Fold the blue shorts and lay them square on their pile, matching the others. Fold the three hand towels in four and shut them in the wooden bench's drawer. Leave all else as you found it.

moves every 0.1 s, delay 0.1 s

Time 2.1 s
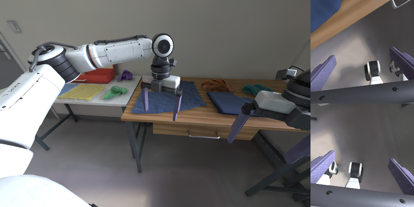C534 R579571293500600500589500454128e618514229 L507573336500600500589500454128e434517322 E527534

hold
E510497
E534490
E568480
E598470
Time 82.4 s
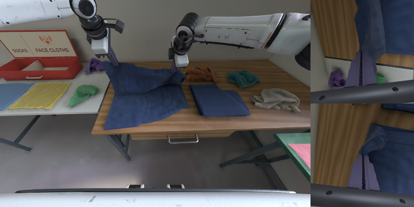C549 R527581379498586551513551415003e586515296 L453568370498589546508546411003e400507285 E500550

R501514485501498499500 L501518480502500500500
R500513485501498499500 L501518480503500500500
R501513485501498499500 L501519479503500500500e489502492
R501514485501498499500 L501519479502499499500
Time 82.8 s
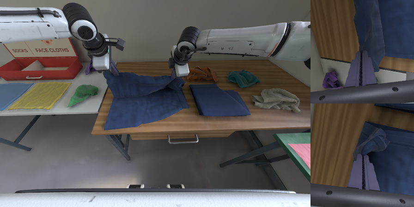C550 R528587372498585552517552416003e590516294 L453576361498587549508549413003e395509282 E500550

R501514485501498499500 L502518480502499499500
R501513485501498499500 L502519480502500500500
R501513485501498499500 L501519480503500500500
R501513485502498499500 L501519480503499500500
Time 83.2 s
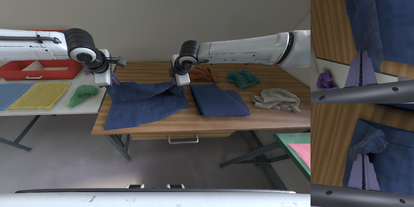C550 R528593365498584554520553418003e593517293 L454584352498585553509552415003e391512279 E500550

R501513485502498498500 L501519480503499500500
R501513485 L501518480503500500500
R501513486501498499500 L501518480503500500500
R501513485502498499500 L501519480504499500500e497508500
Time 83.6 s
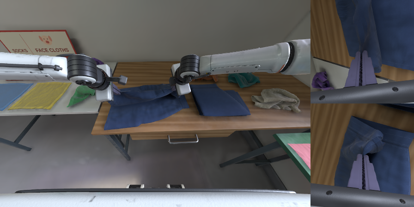C550 R528599359498583556523555419003e596519293 L455592343498582557510556418003e388516278 E500550

R501513485502498498500 L501519480504499500500
R501513485501498498500 L501518480503500500500
R501514485501498499500 L501518480503500500500
R501514485501498499500 L501518480504499500500
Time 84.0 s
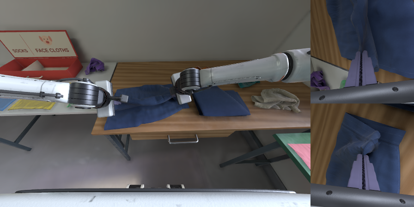C549 R529605352498582558527556422003e597522292 L455601334498579561511561421003e388521279 E500550

R501513486502498498500e499504501 L502518480504499500500
R501512486e499503501 L502518479503500500500
R501513485501498499500 L501518479503500500500
R502513485501498499500 L501519480504500500500
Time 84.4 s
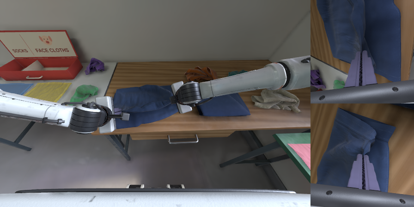C549 R529611345498580560531557424003e597525293 L456610324498575566512566425003e389529281 E500550

R501513486502498498500 L502518481504500500500
R500510488 L501514484
R500507492501499499500 L500509489501499499500
R501503496 L501505494
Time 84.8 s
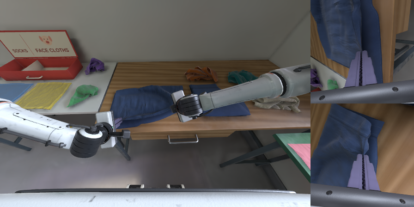C550 R529615340498579561533558426003e597528293 L456616318498573569512568428003e390536282 E500550

L501502498501500500500
R500500500 L500500500
hold
R500500499
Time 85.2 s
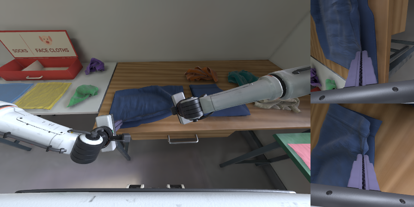C549 R530616340498579561534558426003e597528293 L456616317498572569513569429003e390537282 E500550

R501502496 L500501496e498508497
R502504493 L501503492e498512497
R502504491 L501503491e498512497
R502504492 L501503492e499512497
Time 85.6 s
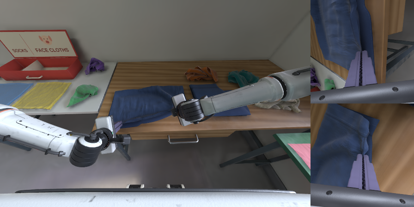C549 R530617337498579561533558426003e598529293 L456617314498572569513569429003e390541281 E500550

R501503495 L501502495
L500500498
hold
hold
R500499500498500500510 L500501500497500500510
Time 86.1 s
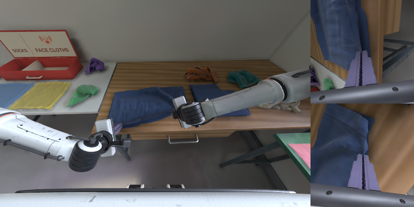C549 R531618336498579561534558426003e598529292 L457617313498572569513569429003e389542281 E500550

R500499499496500500508 L500501500494500500508
R500499499495500500500 L500500499493500500500
R500500499495500500512 L500500499493500499512
R500500499495500500500 L500501499493500499500
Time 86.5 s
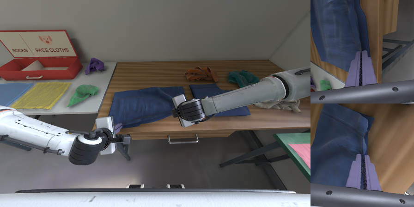C549 R530618336498582557533554423011e599528292 L457618313498578563513563423009e388539280 E500550

R500500499495500500506 L500501499494500500506
R501501498495500500500 L500501497494500500500
R502501496494500500500 L501502496493500500500
R502501495494500500500 L501502495493500500500
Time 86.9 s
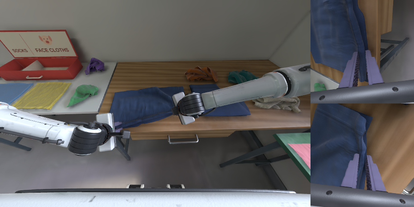C550 R531618335498587550533548419017e599526292 L457618312498583555513555417017e387536279 E500550

R502502494495500500504 L501501494493500500504
R503502492495500499500e499495500 L501502493493500500500
R503502491494500499500e499494500 L501502492493500499500
R503501491494500500500 L501501491493500499500
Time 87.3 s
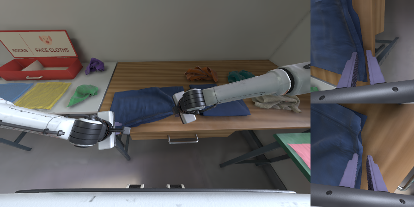C549 R532619332499590543534541415021e599524292 L457619309498589546513546412021e387535279 E500550

R504501490495501500500 L501500489494500500500
R504500489496500500500 L502500488494500500500
R504500488495500500500 L502500488494500500500
R504500488495500500500 L501500488494500500500
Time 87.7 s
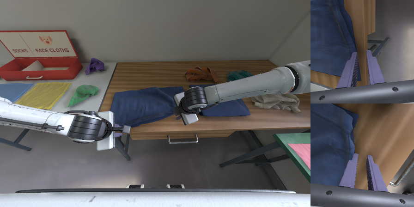C549 R533619327499593536534534412021e601524290 L458619304499593537513537408021e387534279 E500550

R504501489496500500500 L501501489494500500500
L501501493
hold
R500500499
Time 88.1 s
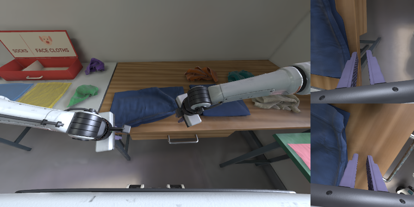C549 R535619324499595531533530411021e603524290 L458620301499595531513531406021e387533280 E500550

hold
R500499500 L500499500
R500495501e499493500 L500495500e500492501
R500488500e498486501 L500487500e500484500
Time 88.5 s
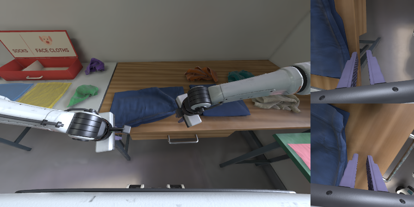C550 R535619323499595531533530411021e602522289 L458619300499595531513531406021e387532280 E500550

R500480500e499480501 L500480500e500478500
R500475500e500476500 L500475500e499475499
R500473500499500500500e500475500 L500473500e499475499
R500474500e500476500 L500474500e499475499
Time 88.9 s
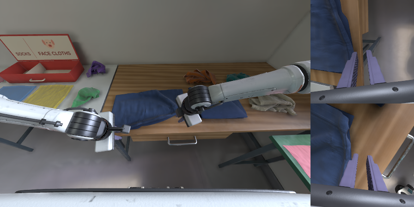C549 R535618324499595531533530411021e602521289 L458618301499595531513531406021e387530279 E500550

R500476500e500477500 L500477500e500477500
R500481500e499480501 L500482500e500479500
R500489500e499485501 L500489501e500486501
Le500494501
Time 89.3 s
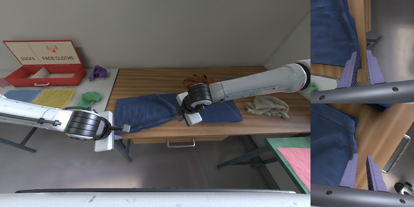C549 R535618324499595531533529410021e602522290 L458619301499595531513531406021e387532280 E500550

L500500500
hold
hold
hold
R505495494498500500503 L495495502498499499503
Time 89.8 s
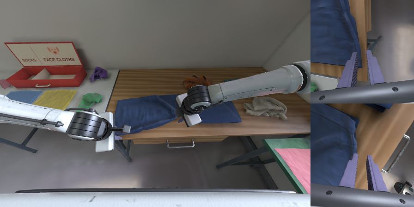C549 R535619324499595531533529410021e602523290 L458619301499595531513531406021e387532280 E500550

R511491488496500500507 L489491505495497499509
R517486481494500499500 L483486508493495499500
R522484477493500499512 L480483509492495499515
R523483475492500500500 L479482510492495499500
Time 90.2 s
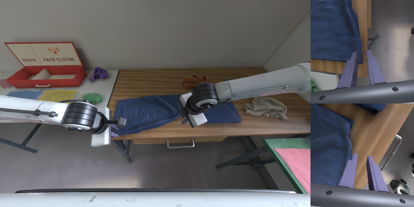C550 R540615317499597524534523409033e609519284 L453615303499597524519524405035e382528273 E500550

R523482474491500500505 L478482510492494499506
R523482475491500499500 L478482510492494499500
R523482475492500499504 L478482510492495499506
R523482475492500499500 L478481510492495499500
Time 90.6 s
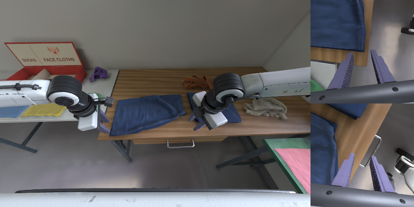C549 R550607306499599512534512407042e620516274 L443607308500599511527511404048e377525267 E500550

R522483476492500499503 L479482510492495500503
R518486481493500499500 L483486508494495500500
R513491487495500499500 L488491506496497500500
R506495493 L494495503498499500500
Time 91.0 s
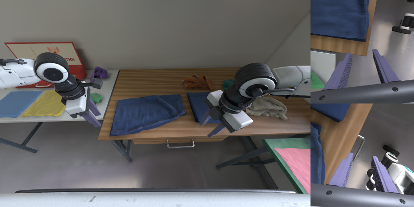C549 R559600297500600502534502406045e626516265 L435600311500600501534501406051e376523265 E500550

R502498498499500500500
hold
hold
hold
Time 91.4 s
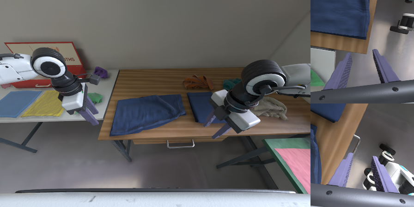C549 R560599296500600501534501406045e627516264 L434599312500600500534500406051e376523265 E500550

B501500496
B502500488
B503500478
R501501500 B505500470
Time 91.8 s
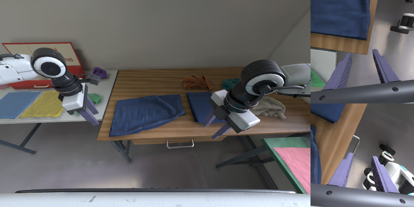C549 R560599296500600501534501406045e627516264 L434599312500600500534500406051e376523265 E500550

B506500462
L501500501 B507500454
B509499446
B510499440
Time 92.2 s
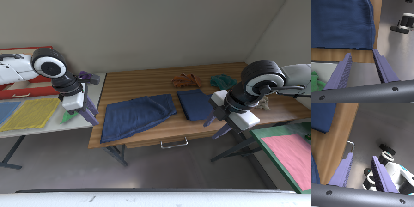C549 R560599296500600501534501406045e628516262 L435599312500600500534500406051e378523269 E500550

R501500500 B510499435
B511500430
L500500500 B512500426
R500500500 B512499423
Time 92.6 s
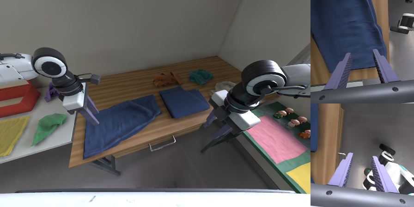C549 R560599296500600501534501406045e628516261 L435599312500600500534500406051e378523270 E500550

B513499420
B513499419
B513499419
L500500500 B513499419
